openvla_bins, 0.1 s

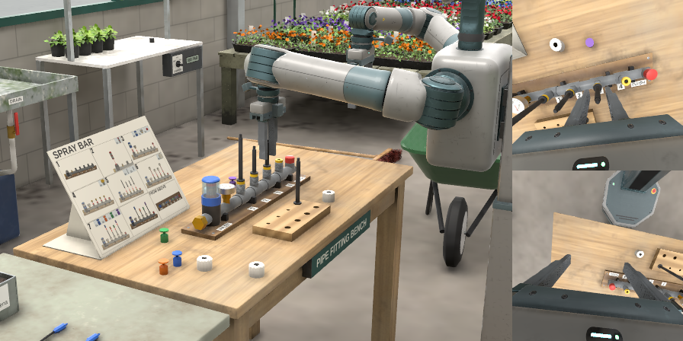R 327 -224 2555, 0 95 31, -44 27 -86, 128. L 35 -52 2455, 0 95 31, 55 -26 79, 38. Base. Camera 842, 0 -95 -31

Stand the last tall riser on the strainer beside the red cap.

128 128 128 128 128 128 255 135 132 122 128 128 128 76 128 128 128
